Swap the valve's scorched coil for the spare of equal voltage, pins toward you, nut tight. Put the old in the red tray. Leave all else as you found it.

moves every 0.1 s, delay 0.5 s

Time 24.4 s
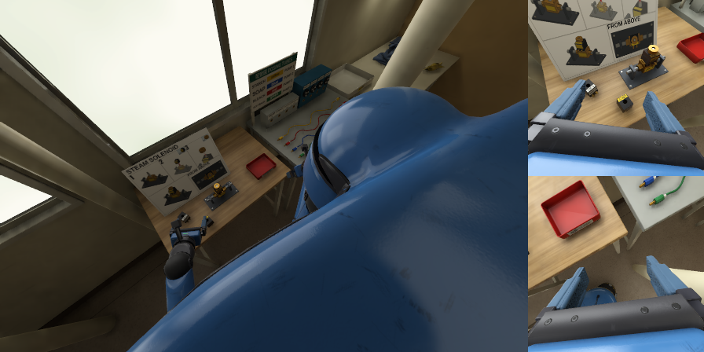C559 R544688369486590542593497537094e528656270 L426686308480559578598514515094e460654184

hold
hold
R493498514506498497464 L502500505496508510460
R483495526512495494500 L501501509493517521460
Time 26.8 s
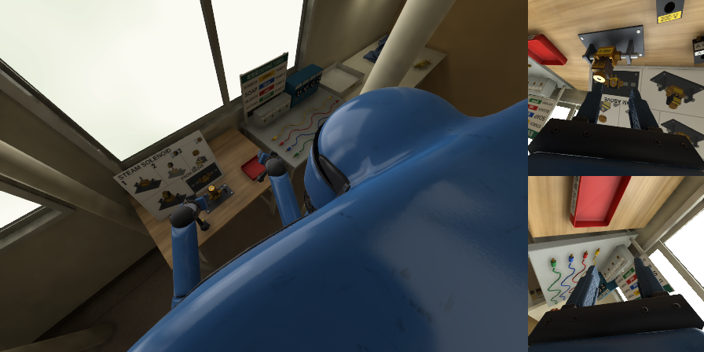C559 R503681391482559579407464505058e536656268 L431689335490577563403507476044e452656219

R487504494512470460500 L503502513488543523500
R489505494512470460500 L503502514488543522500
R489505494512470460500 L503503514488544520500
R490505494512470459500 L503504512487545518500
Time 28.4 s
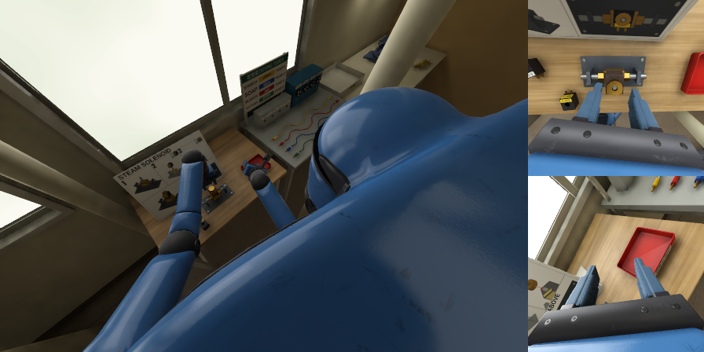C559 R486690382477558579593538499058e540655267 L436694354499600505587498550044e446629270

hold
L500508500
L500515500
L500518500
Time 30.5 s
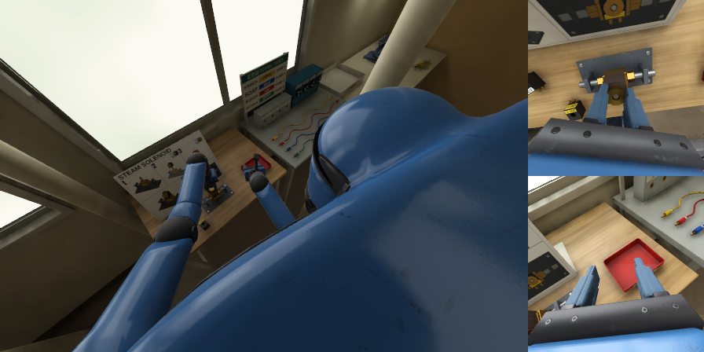C559 R486691381479558579597500525058e541655267 L437704353500600500592500539027e446621277

L501499500500446500500
L501499500500446500500
L501499500500446500500
L501499501501446500500
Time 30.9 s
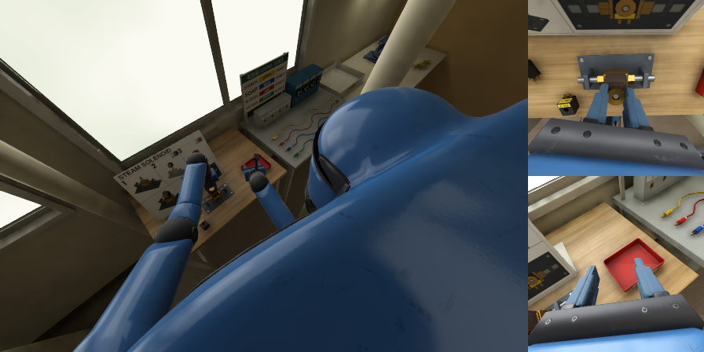C559 R486691381479558579597500525058e541655267 L437704353500600500580500559027e446622277

L501499501501446500500
L501499501501446500500
L501499501501446500500
L501499501501446500500
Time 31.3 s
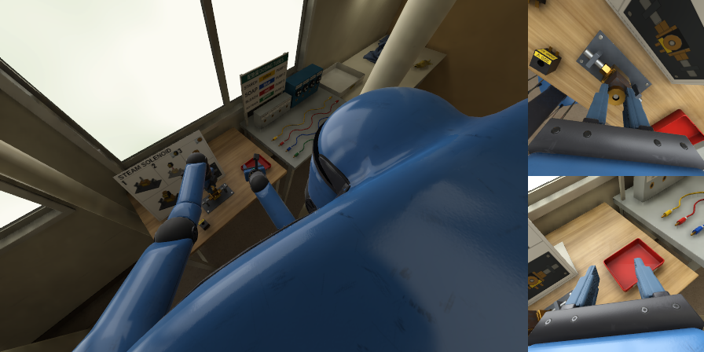C559 R486691381479558579597500525058e541655267 L436704353500600500513500599027e446621277

L501499501500446500500
L501499501500446500500
L501499501501445500500
L501499501500445501500
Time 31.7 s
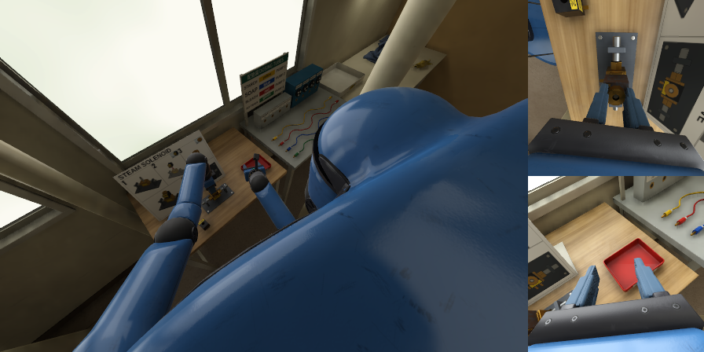C559 R486691382479558579597500525058e541655267 L436704353500600500436500577027e446622277

L500499501500446500500
L500499501501446500500
L500499501501446500500
L500499501501446500500
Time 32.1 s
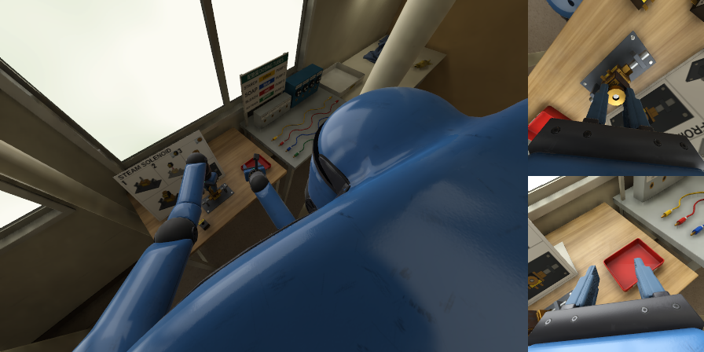C559 R486691382479558579597500525058e541655267 L436703353500600500400500506027e446622277

L500499501500446500500
L500499501500446501500
L500499501500446501500
L500499501500446500500
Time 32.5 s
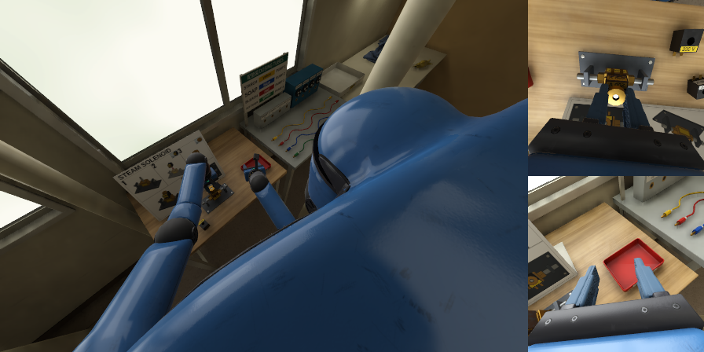C559 R486691381479558579597500525058e540655267 L436703353500600500428500431027e446622277

L500499501500446500500
L500499500500446500500
L500499500500446500500
L500499500500446500500
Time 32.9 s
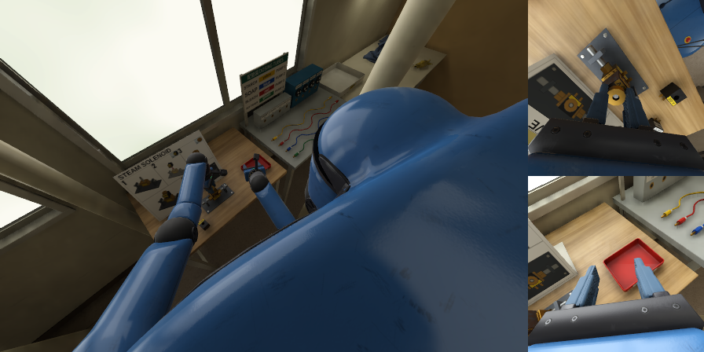C559 R486691382479558579597500525058e540655267 L437703353500600500501500400027e446622277

L500499500500450500500
L500499500500469500500
hold
hold
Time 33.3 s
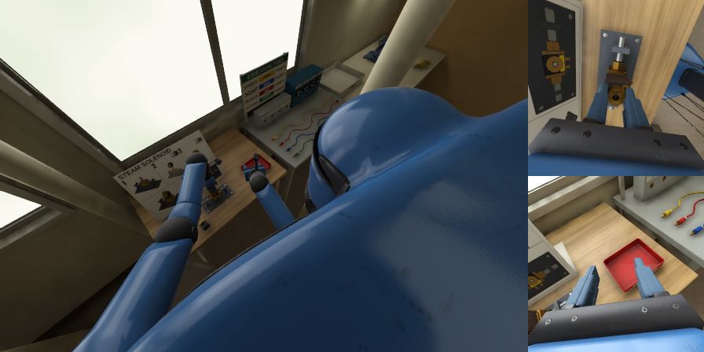C559 R486691381479558579597500525058e540655267 L437703353500600500574500432027e446622277

hold
hold
hold
hold
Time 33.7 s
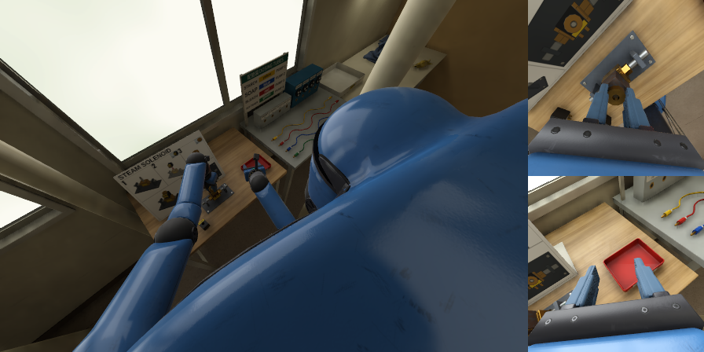C559 R486691381479558579597500525058e540655267 L436703353500600500599500484027e446622277

hold
L501498500500500501515
L501498500500500501510
L501499500500500500500
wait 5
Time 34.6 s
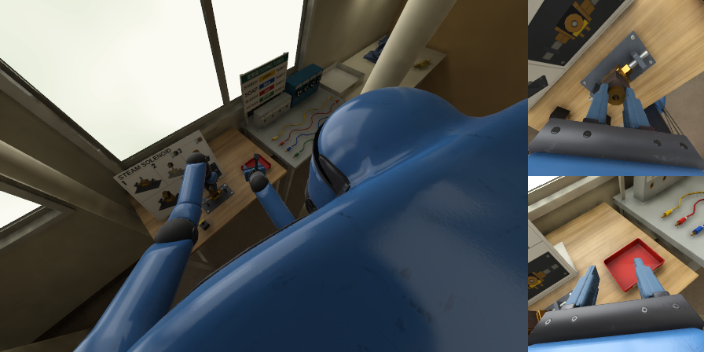C559 R486691381479558579597500525058e541655267 L437703353500600500599500484027e446622277

L499500499500512500500
L500499499500534500500
L500499500500548500500
L500500500500553500500
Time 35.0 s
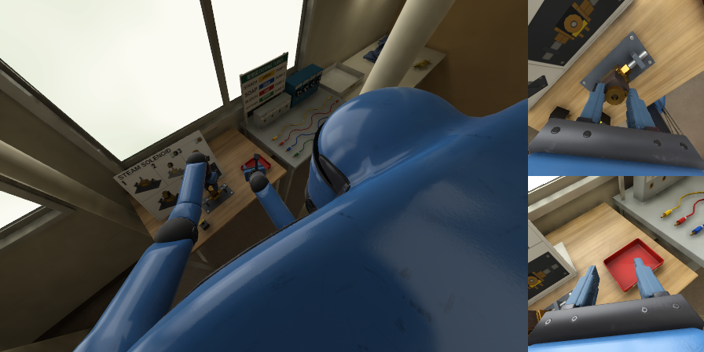C559 R486691381479558579597500525058e540655267 L437703353500600500599500484037e446622277

L500500500500554500500
L500500500500553500500
L500500500500553500500
L500499499500554500500
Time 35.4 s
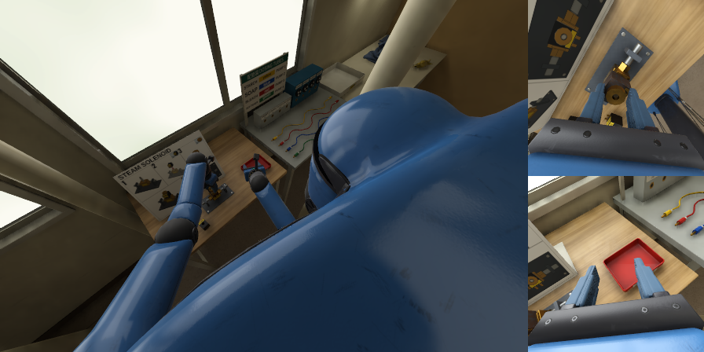C559 R486691381479558579597500525058e541655267 L437703353500600500588500452037e446622277

L500499499500554500500
L500500500500553500500
L500500500500553500500
L500500500500554500500
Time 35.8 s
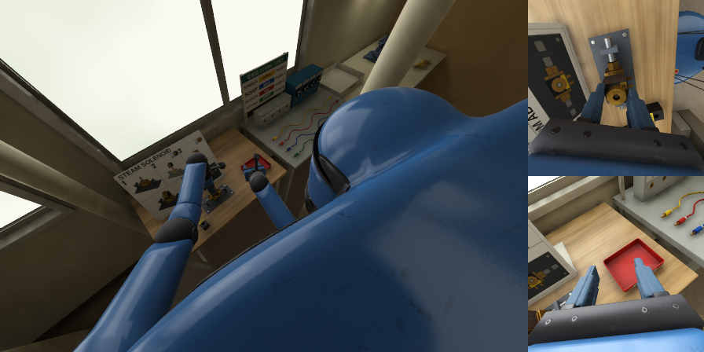C559 R486691381479558579597500525058e540655267 L437703353500600500526500404037e446622277

L500500500500554500500
L500500500500554500500
L500499499500553501500
L500499499500553501500
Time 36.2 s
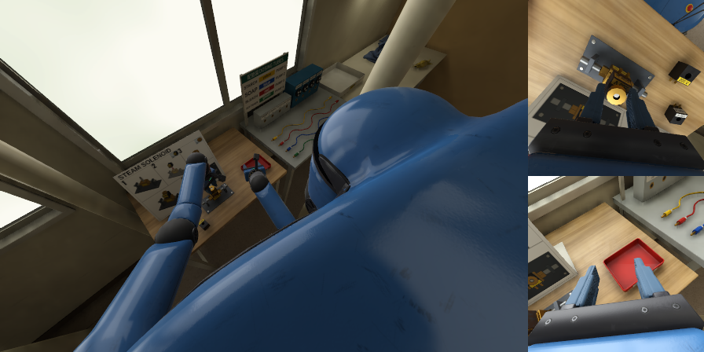C559 R486691382479558579597500525058e540655267 L436703353500600500448500415037e446622277

L501500500499554500500
L500500500500554500500
L500499500500554500500
L500500500500553500500
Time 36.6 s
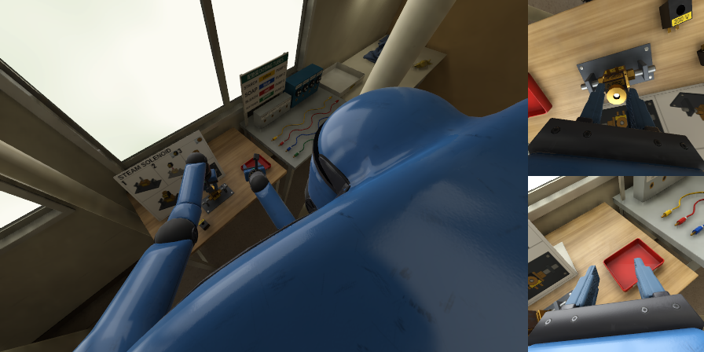C559 R486691381479558579597500525058e540655267 L436703353500600500402500480037e446622277

L500500500500554500500
L500500500500554500500
L500499500500553500500
L500499500500554500500
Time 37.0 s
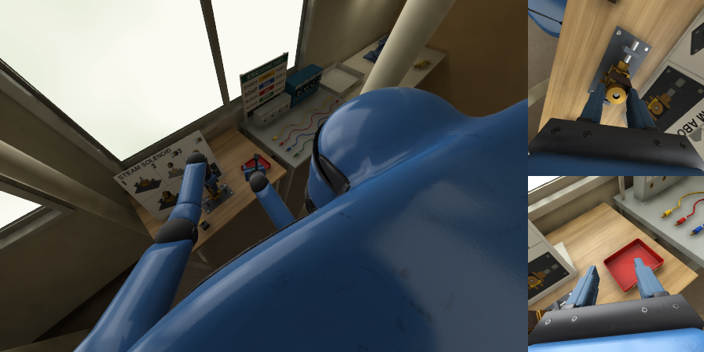C559 R486691381479558579597500525058e540655267 L436703353500600500418500558037e446622277

L500499500500554500500
L500499500500553500500
L500500500500541500500
L500500500501520500500
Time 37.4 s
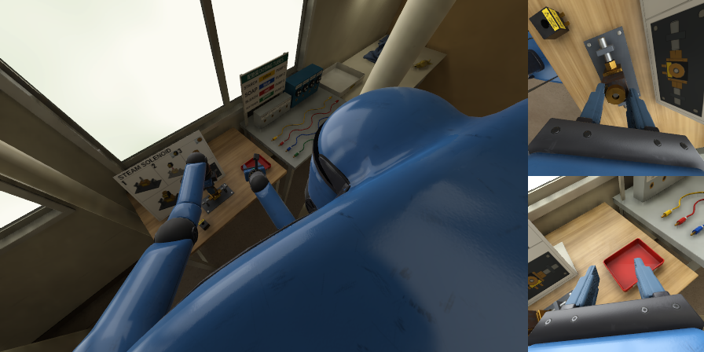C559 R486691381479558579597500525058e540655267 L437703353500600500486500599037e446622277

hold
L500500499500500500500
hold
hold
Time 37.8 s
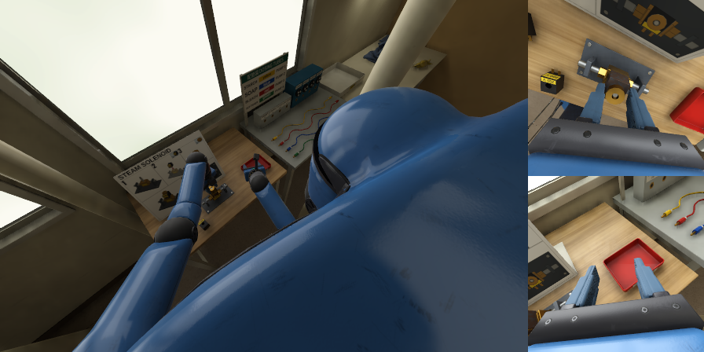C559 R486691381479558579597500525058e540655267 L437703353500600500560500580037e446622277

hold
L500500500500500500463
hold
hold
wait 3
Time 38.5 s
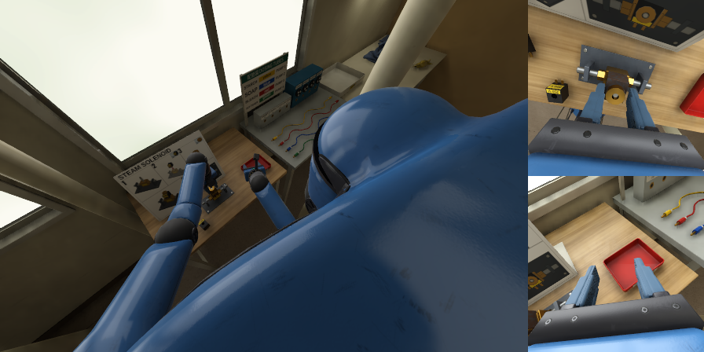C559 R486691381479558579597500525058e540655267 L436703353500600500568500573037e446622277

L501499500500497500500
L501499500500478500500
L501499500500457500500
L501499500500448500500
L501499500500446500500
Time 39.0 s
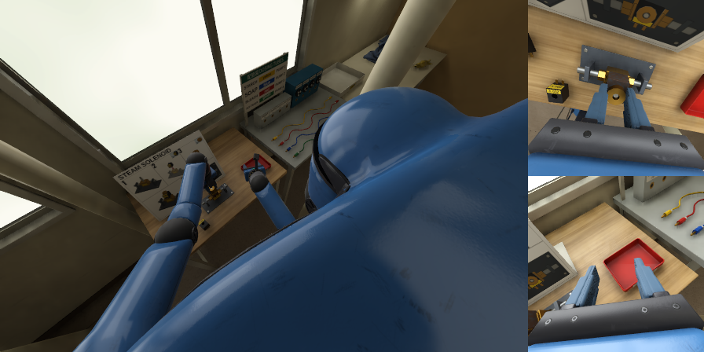C559 R486691382479558579597500525058e541655267 L436703353500600500568500573028e446622277

L501499500500446500500
L501499500500446500500
L501499501500447500500
L501499501500446500500
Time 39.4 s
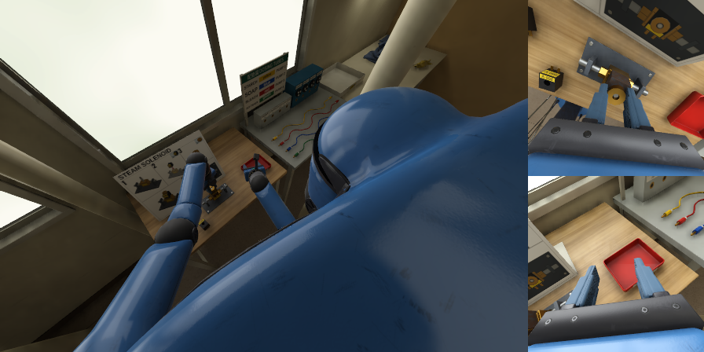C559 R486691381479558579597500525058e541655267 L437703353500600500541500591028e446622277

L501499501500446500500
L501499501500446500500
L501499501501446500500
L501499501501446500500
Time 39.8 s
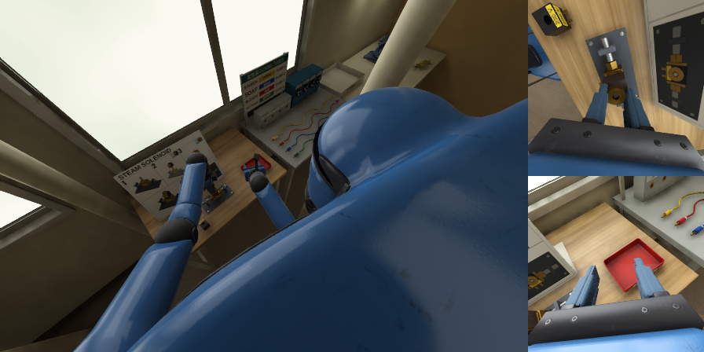C559 R486691381479558579597500525058e541655267 L437703353500600500461500592028e446622277

L501499501500446500500
L501499501500447500500
L501499501500447500500
L501499501500446500500
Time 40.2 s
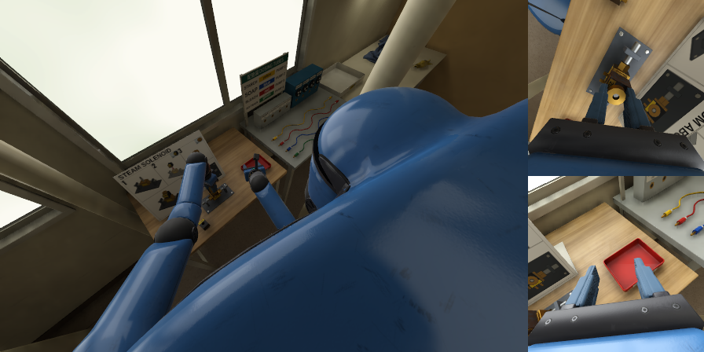C559 R486691382479558579597500525058e541655267 L437703353500600500406500535028e446622277

L501498501500446500500
L501498501500446500500
L501498501500446500500
L501498501500447500500
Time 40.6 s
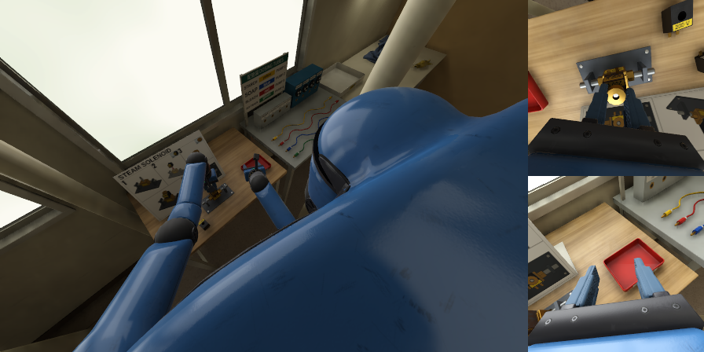C559 R486691382479558579597500525058e541655267 L437703353500600500410500455028e446622277

L501498501500446500500
L501498501500446500500
L501498500500446500500
L501498500500446500500
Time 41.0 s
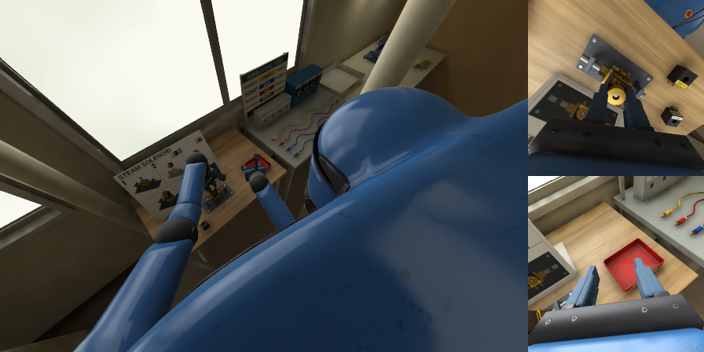C559 R486691381479558579597500525058e541655267 L437703353500600500471500404028e446622277

L501498500500446500500
L501498500500450500500
L501498500500469500500
hold
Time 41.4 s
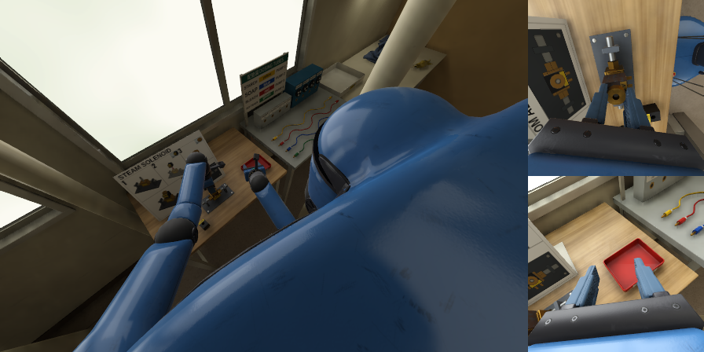C559 R486691381479558579597500525058e541655267 L437703353500600500550500413028e446622277

hold
hold
L501498500500500500515
L501498500500500500509
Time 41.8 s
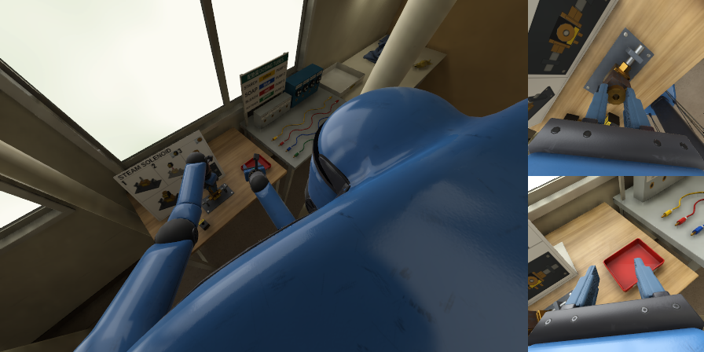C559 R486691381479558579597500525058e541655267 L437703353500600500597500475028e446622277

hold
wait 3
L500501500500512500500
L499501500500534500500
L499500500500549500500
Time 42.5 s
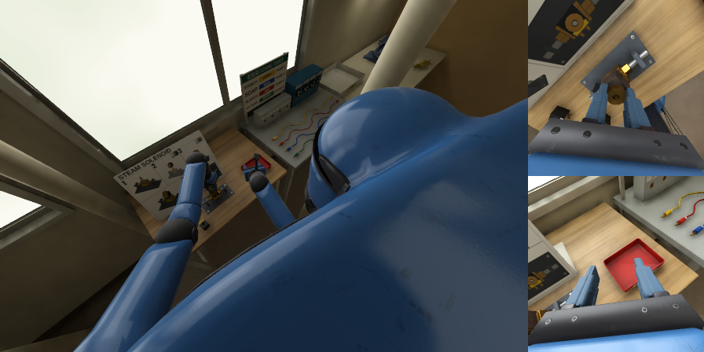C559 R486691381479558579597500525058e541655267 L437703353500600500599500484028e446622277

L500499499500553500500
L500500499500553500500
L500500500500554500500
L500500500500554500500
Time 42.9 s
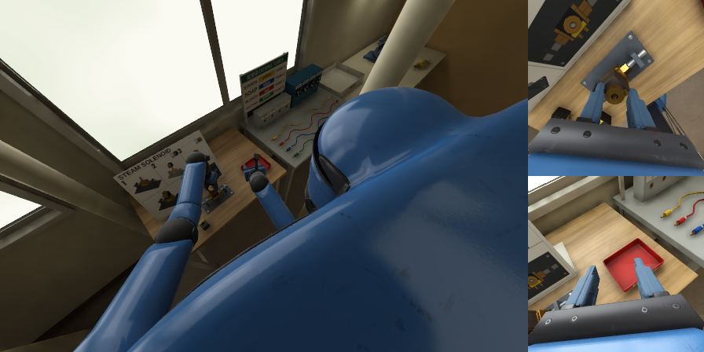C559 R486691382479558579597500525058e540655267 L437702353500600500597500477037e446622277

L500500500500553500500
L500500500500554500500
L500499500500554500500
L500499499500553500500
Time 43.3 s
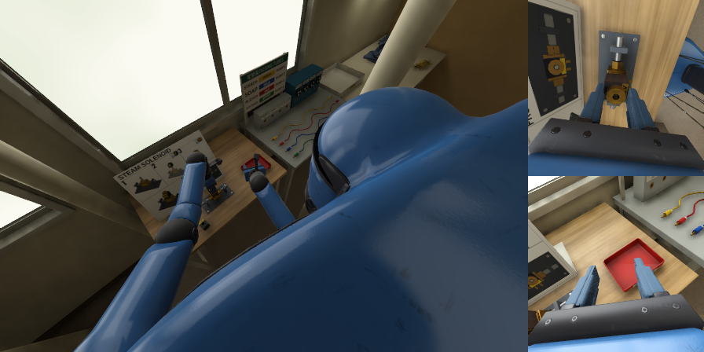C559 R486691381479558579597500525058e541655267 L437702353500600500554500416037e446622277

L500500499500554500500
L500500500500554500500
L500500500500553500500
L500500500500553500500
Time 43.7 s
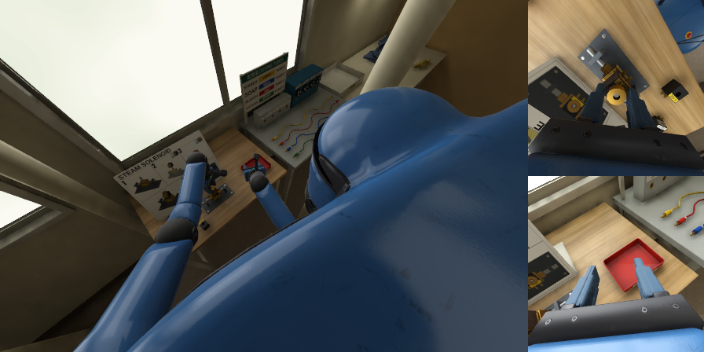C559 R486691381479558579597500525058e540655267 L437703353500600500475500403037e446622277

L500500500500554500500
L500499500500554500500
L500500499500554501500
L500500499500554501500
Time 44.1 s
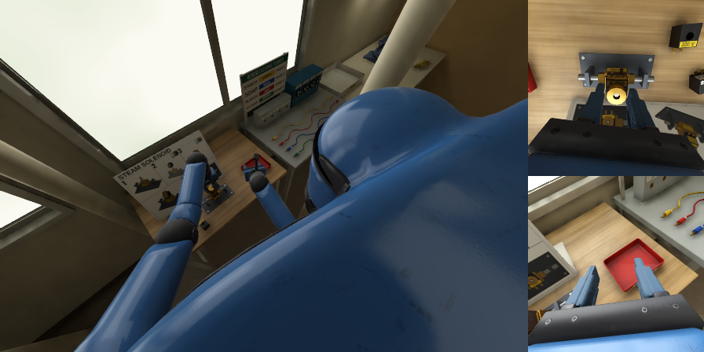C559 R486691381479558579597500525058e540655267 L437702353500600500413500452037e446622277

L501500500500554500500
L500499500500553500500
L500500500500553500500
L500500500500554500500
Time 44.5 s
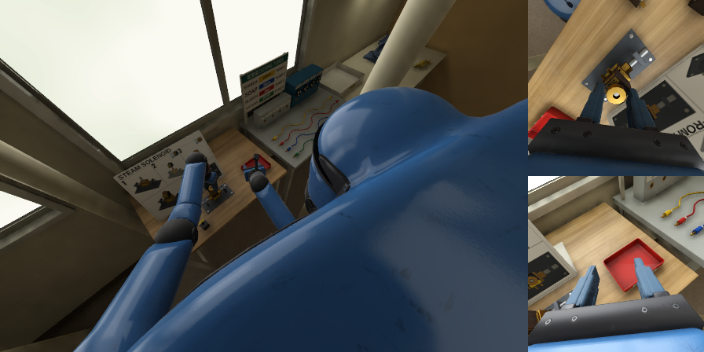C559 R486691381479558579597500525058e540655267 L437703353500600500405500530037e446622277

L500499500500554500500
L500500500500553500500
L500500500500553500500
L500499500500542501500
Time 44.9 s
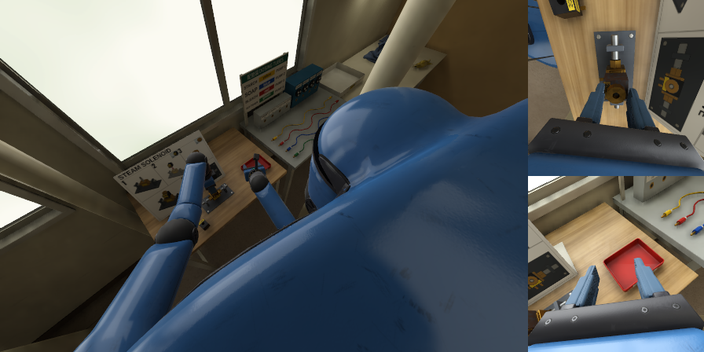C559 R486691381479558579597500525058e540655267 L437702353500600500457500590037e446623276

L500499500500520501500
L500500499500505500500
hold
L500500500
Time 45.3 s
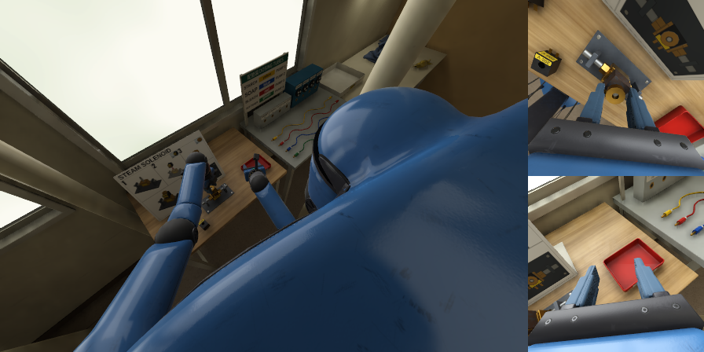C559 R486691381479558579597500525058e540655267 L437703353500600500536500593037e446622277

hold
hold
L500500500500500500463
hold
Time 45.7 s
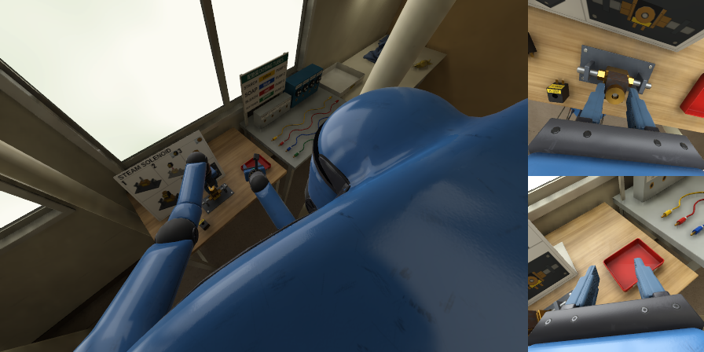C559 R486691381479558579597500525058e540655267 L437703353500600500568500573037e446622277

hold
hold
hold
hold
L501499500500488500500
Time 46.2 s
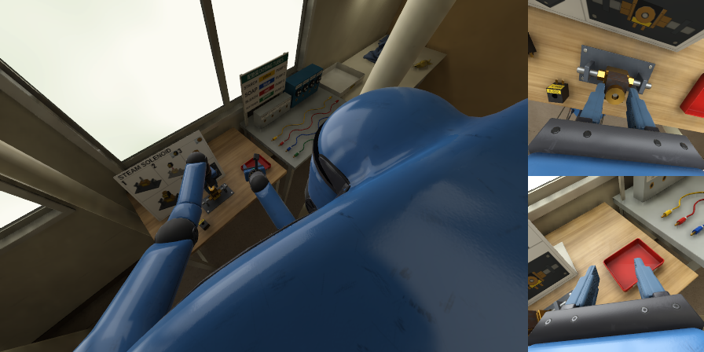C559 R486691381479558579597500525058e540655267 L437703353500600500568500573037e446622277

L501499500501466500500
L501499500501451500500
L501499500500447500500
L501499501500446500500
L501499501501446500500
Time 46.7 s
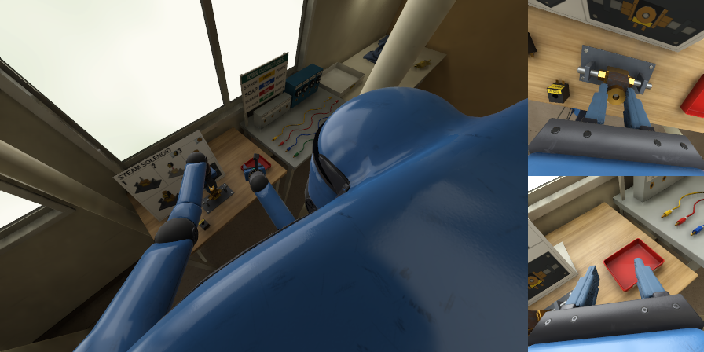C559 R486691382479558579597500525058e541655267 L437703353500600500568500573029e446622277

L501499501501446500500
L501499501500446500500
L501499501501447500500
L501499501501447500500
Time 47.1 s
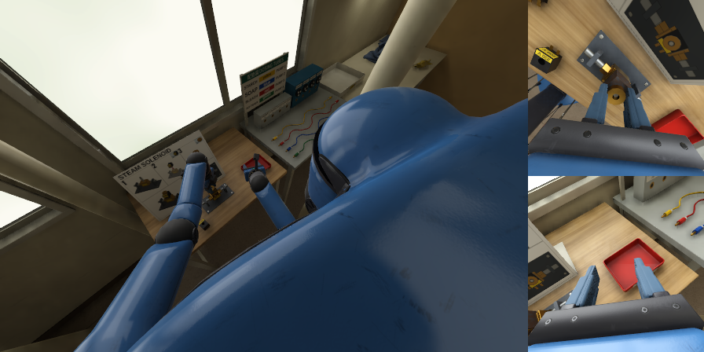C559 R486691381479558579597500525058e541655267 L437703353500600500511500599029e446622277

L501499501501446500500
L501499501501446500500
L501499501500446500500
L501499501500446500500
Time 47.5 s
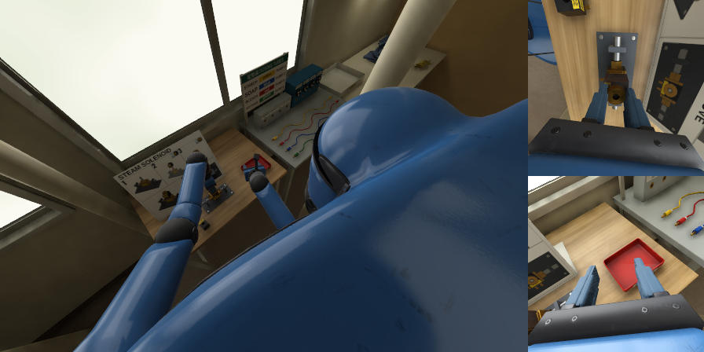C559 R486691381479558579597500525058e541655267 L437703353500600499435500576029e446622277

L501499501501446500500
L501498501501446500500
L501498501500446500500
L501498501500447500500
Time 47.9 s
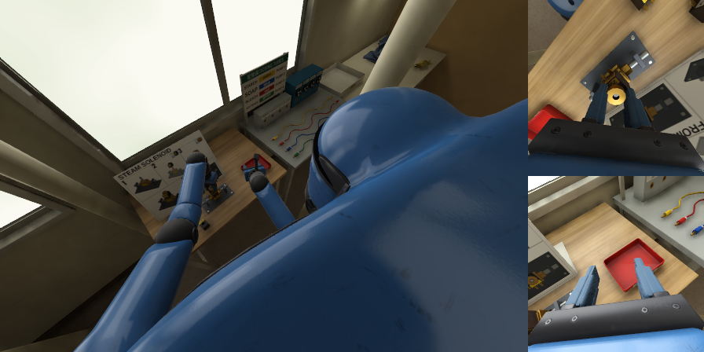C559 R486691381479558579597500525058e541655267 L437703353500600500400500505029e446622277

L501498501501447500500
L501498501501446500500
L501498501500446500500
L501498501500446500500
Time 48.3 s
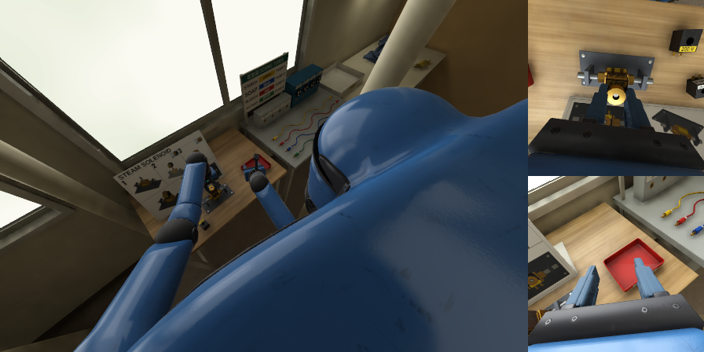C559 R486691381479558579597500525058e541655267 L437703353500600500428500430029e446622277

L501498501500446500500
L501498500500447500500
L501498500500447500500
L501498500500446500500
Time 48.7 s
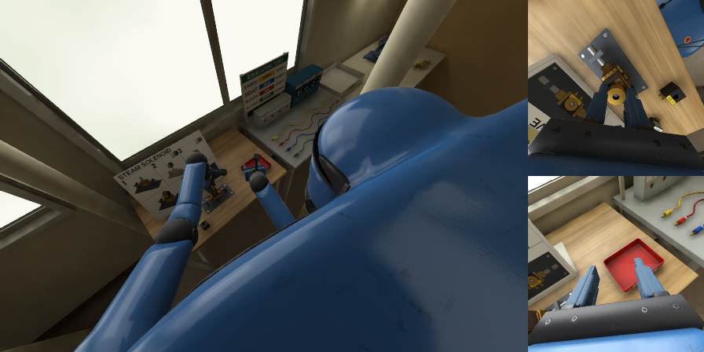C559 R486691381479558579597500525058e541655267 L437702353500600500501500400029e446623276

L501498500500458500500
L501498500500480500500
hold
hold
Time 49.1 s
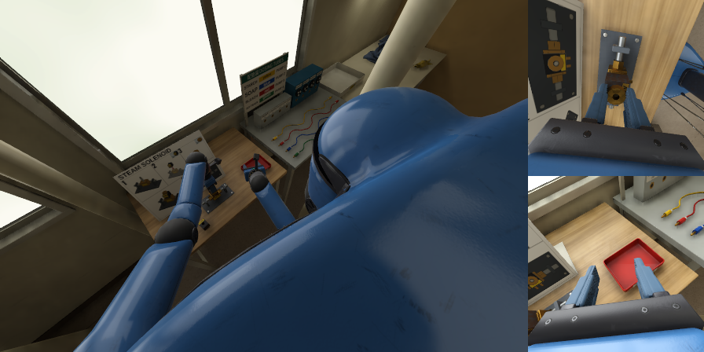C559 R486691381479558579597500525058e541655267 L437702353500600500574500432029e446622277

L501498500500500500514
L501498500500500500508
hold
hold
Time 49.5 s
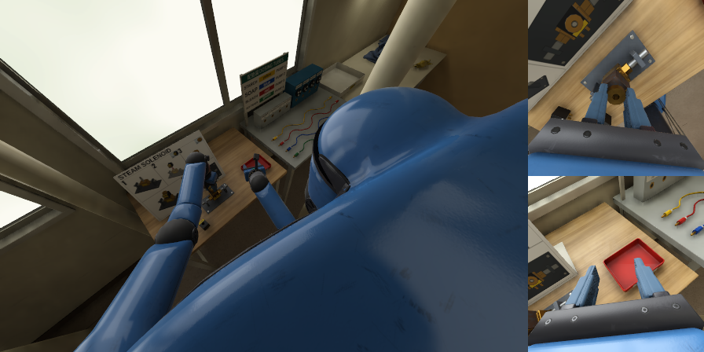C559 R486691381479558579597500525058e541655267 L437702353500600500599500484029e446623276

hold
hold
L499501500500504500500
L499500500500523500500
L500499500500543500500
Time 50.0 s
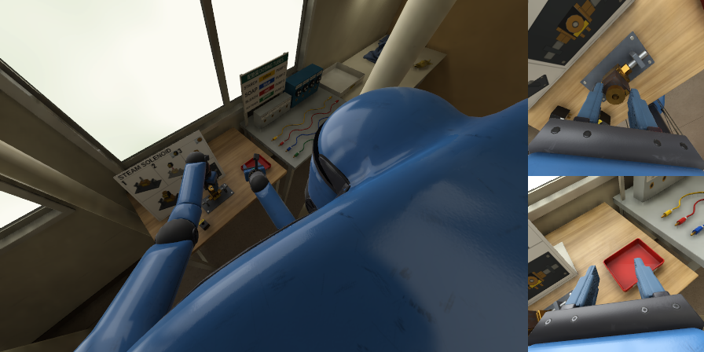C559 R486691381479558579597500525058e541655267 L437702353500600500599500484043e446623276

L500500500500552500500
L500500499500553500500
L500500500500553500500
L500500500500554500500
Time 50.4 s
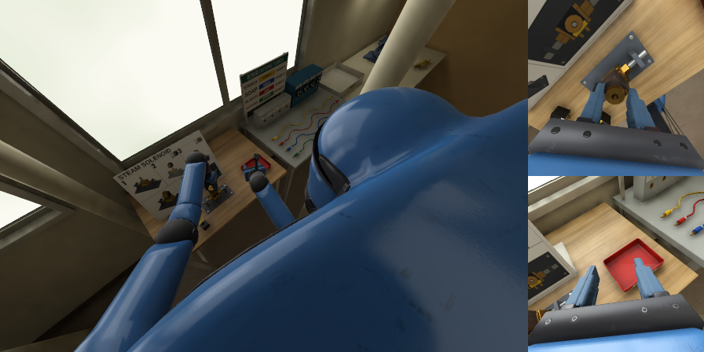C559 R486691381479558579597500525058e540655267 L437702353500600500598500482037e446622277

L500499500500554500500
L500500499500553500500
L500500500500553500500
L500500500500554500500
